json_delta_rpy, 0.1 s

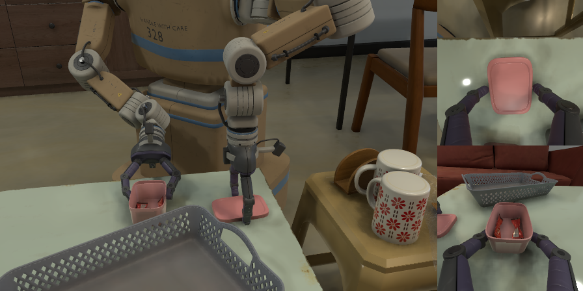R 498 210 25, 74 56 -38, 61 -80 0, 62, tips 0 -41 146, 0 37 147. L 411 384 16, 0 0 -100, 71 70 0, 78, tips 0 49 147, 0 -46 147. Camera 1037 739 519, -75 -49 -45, -54 84 -1

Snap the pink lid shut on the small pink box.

{"right": {"grip": 0.37}, "left": {"grip": 0.48, "thumb": {"thumb_x": 0.0, "thumb_y": -2.4, "thumb_z": -0.9}, "index": {"index_x": 0.0, "index_y": 1.9, "index_z": -1.0}}}
